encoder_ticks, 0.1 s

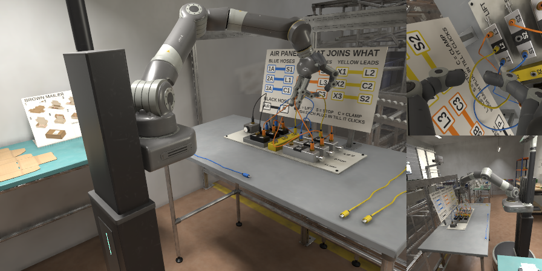R joints -31 52 -69 86 -110 -61 8, 750 -177 253, 35 -23 -91, -73 55 -42, 26, tips 0 -25 157, 30 124 157, 0 24 160, -30 125 157. Torso joints 810. Base. Camera -375 -801 521, 58 75 -32, 77 -63 -8
1700,2638,1265,3025,798,1359,2140,26,0,-25,157,30,124,157,0,24,160,-30,125,157,810,0,0,2048

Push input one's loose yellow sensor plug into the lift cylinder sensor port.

1697,2643,1256,3008,784,1334,2175,26,0,-26,158,30,124,157,0,24,160,-30,125,157,810,0,0,2048
